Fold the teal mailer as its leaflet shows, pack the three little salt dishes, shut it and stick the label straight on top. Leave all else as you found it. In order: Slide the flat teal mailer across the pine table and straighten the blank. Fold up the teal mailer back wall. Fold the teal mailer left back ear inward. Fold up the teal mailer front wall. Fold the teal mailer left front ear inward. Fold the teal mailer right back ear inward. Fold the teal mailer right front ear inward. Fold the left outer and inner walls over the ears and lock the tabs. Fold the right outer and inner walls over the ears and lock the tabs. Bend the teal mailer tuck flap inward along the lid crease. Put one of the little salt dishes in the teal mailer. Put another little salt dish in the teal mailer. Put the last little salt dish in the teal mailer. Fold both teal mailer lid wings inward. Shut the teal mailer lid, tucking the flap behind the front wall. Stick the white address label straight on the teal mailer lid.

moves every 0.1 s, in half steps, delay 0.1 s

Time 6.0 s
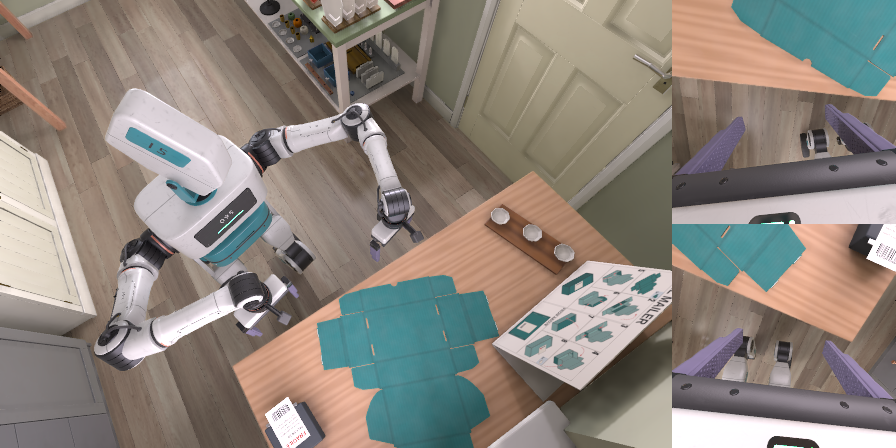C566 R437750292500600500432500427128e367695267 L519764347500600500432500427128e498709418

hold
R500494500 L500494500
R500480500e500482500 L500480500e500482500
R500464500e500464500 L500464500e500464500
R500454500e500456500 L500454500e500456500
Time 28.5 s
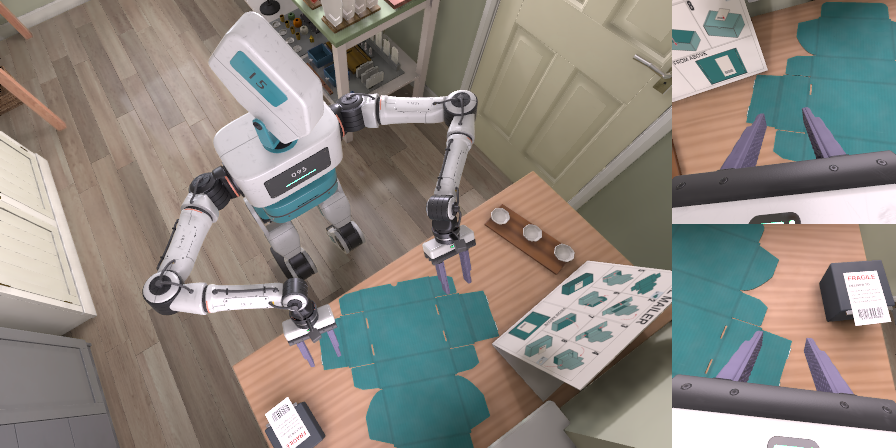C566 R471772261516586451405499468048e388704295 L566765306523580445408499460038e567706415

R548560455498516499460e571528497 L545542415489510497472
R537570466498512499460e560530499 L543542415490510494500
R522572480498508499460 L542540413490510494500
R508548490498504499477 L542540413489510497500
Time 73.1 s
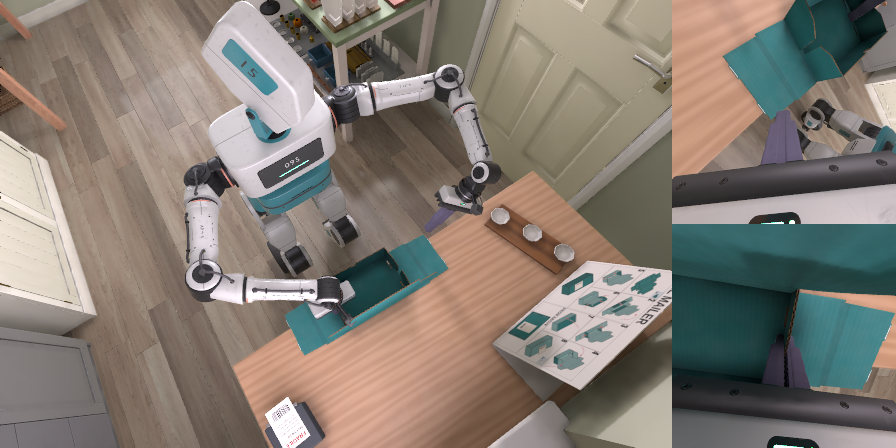C566 R475793301500600500413500450002e402709304 L551779364448581472417445494000e565713455

L520528522502468518500
L519534518502468518500e492508535
L515540511502470518500e495510528
L501552498502472516500e498516515
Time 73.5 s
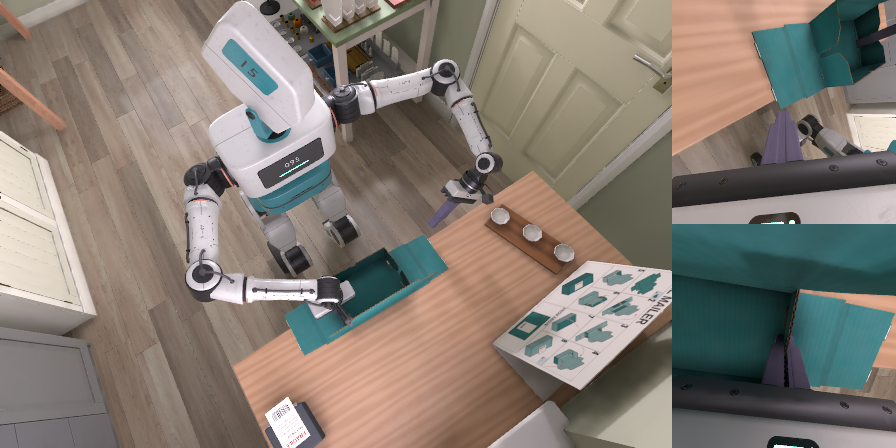C566 R475793301500600500413500450002e402709304 L556785369446574460429434475000e564716463

L486566487503476514500
L468570471502486508500
L455568462
L468542471
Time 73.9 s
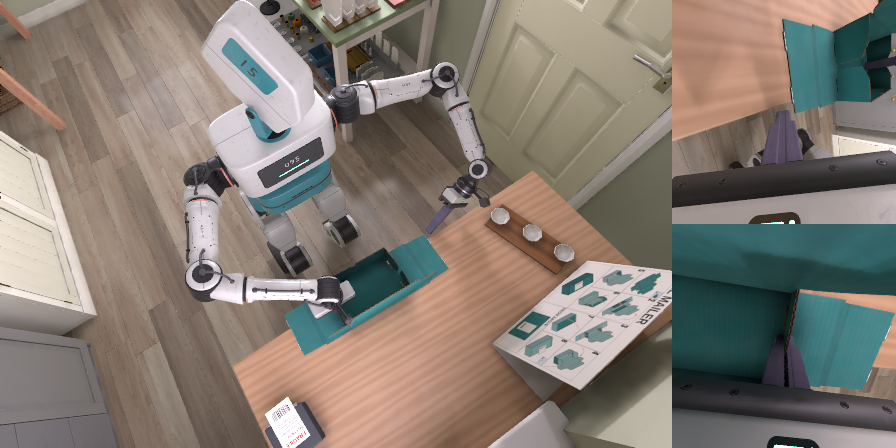C566 R475793301500600500413500450002e402709304 L551799365446570453439429465000e564720459

hold
L501502498
hold
L500496498
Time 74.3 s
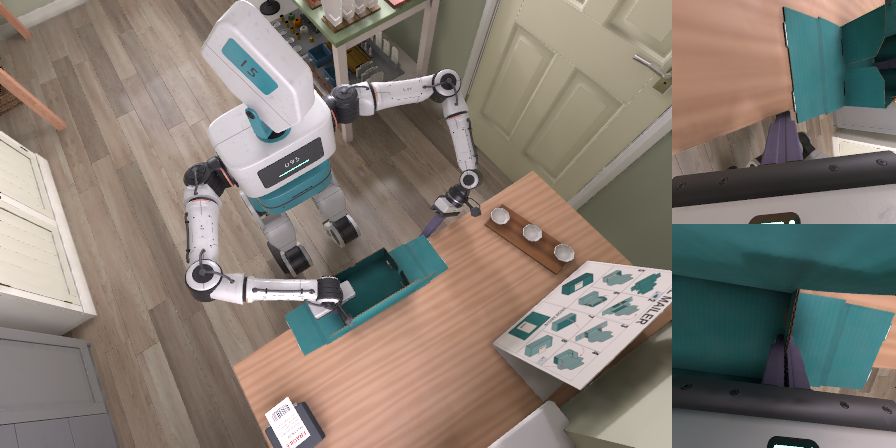C566 R475793301500600500413500450002e402709304 L548803363446570453439429465000e565721457

L497468497
L496438493500502500500
L498426482502502500500
L496428468504502499500
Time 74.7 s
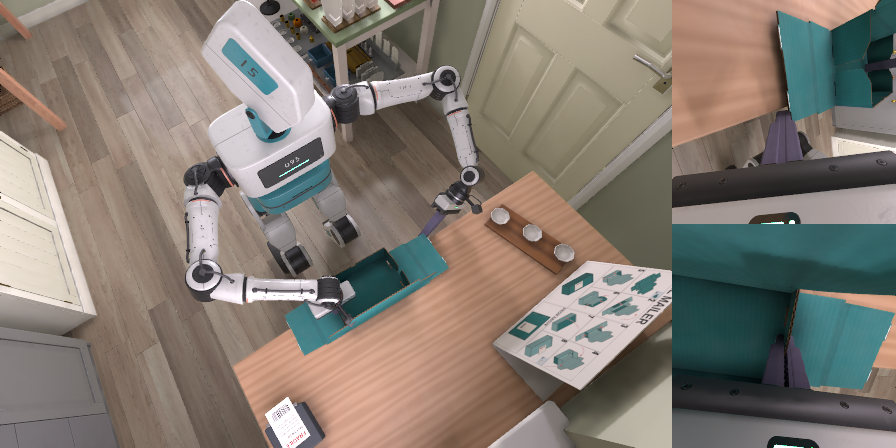C566 R475793301500600500413500451002e402709304 L548793362446570453438429465000e564718460

L492430461508506498500
L489432455510508498500
R497530503 L483436451512508497500e504464441
L482442451514508497540e501460432
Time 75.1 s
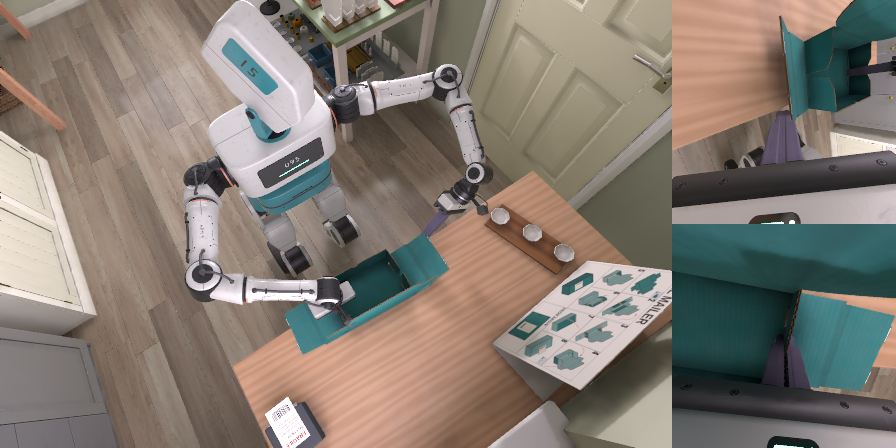C566 R475793301500600500413500451002e402709304 L546778354446574460436433464000e565712450

L492452461513508495500
L499468469511506495540
L487484464506502499540
L472498455502500500540
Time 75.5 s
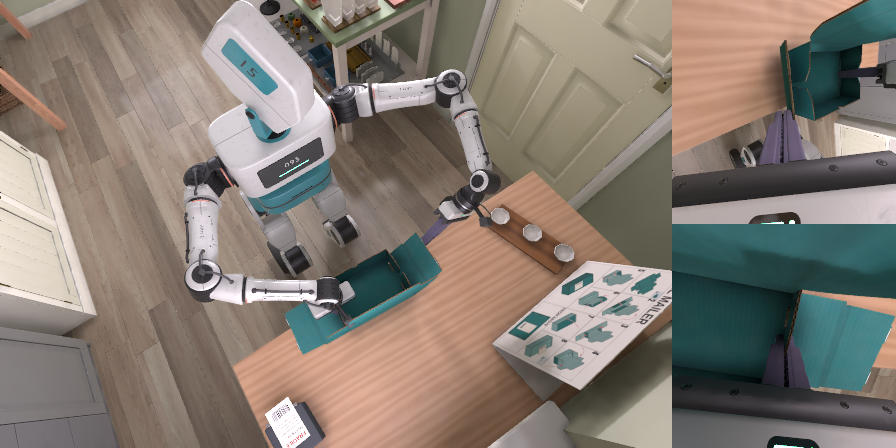C566 R475793301500600500413500451002e402709304 L544768346447579469431438461023e565707438

L478504468500500500540
L493504487500500500523
hold
hold
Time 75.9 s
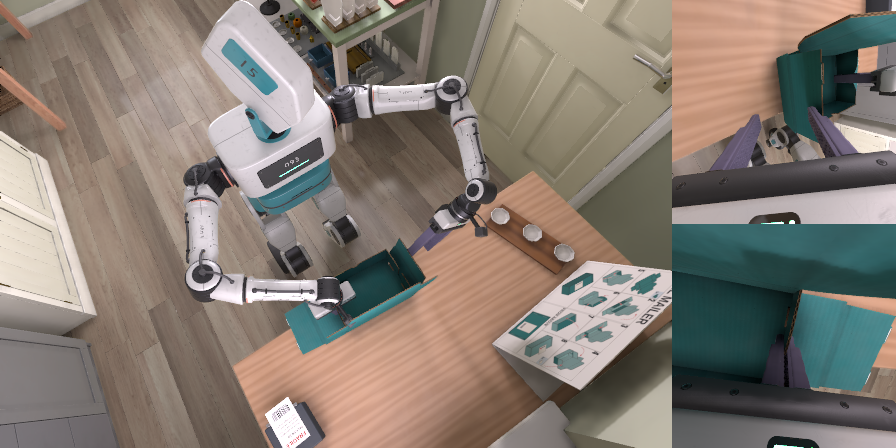C566 R475793301500600500413500451002e402709304 L540768341447579470431439461075e565706435

L483504482500504502515
L465508466500506502500e493494463
L459510459500504500500
L463512458500502498490
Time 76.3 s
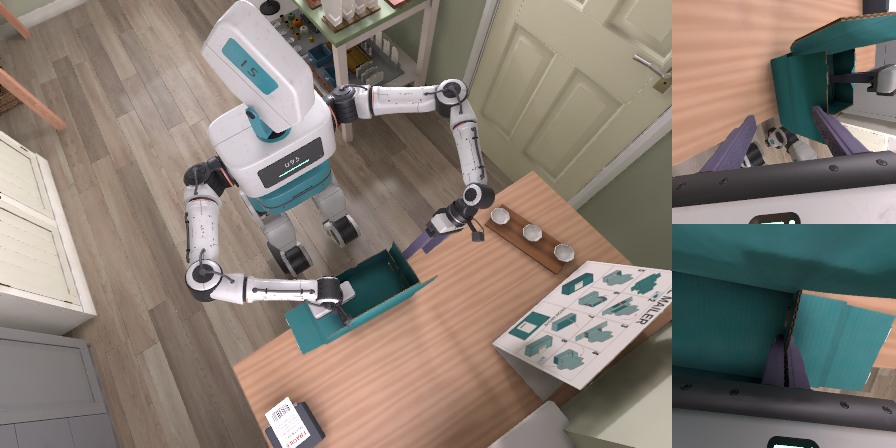C566 R475793301500600500413500451002e402709304 L535769337445579472430438463090e563706428

L463518458
L463524458500500500476
L468526463
L475526467500498500492
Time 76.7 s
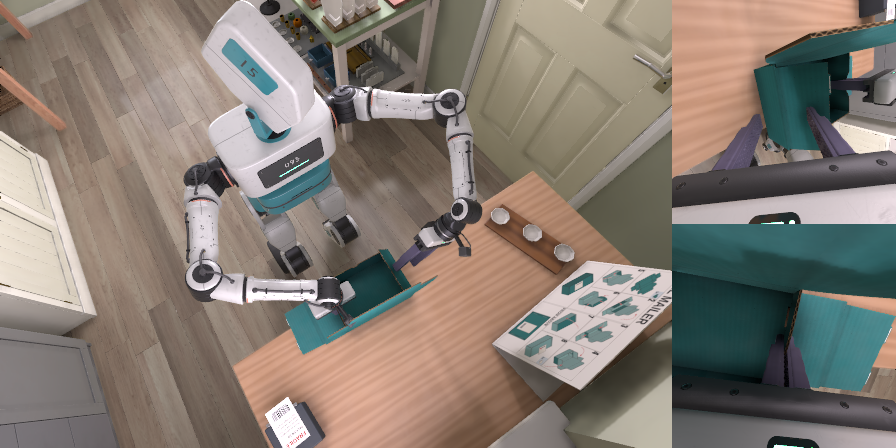C566 R475793301500600500413500451002e402709304 L526773328445579472430438464066e561707420

L484520469501498498500e488496470
L491518473504498491500
L493514481510498481500
L495510489514498472496
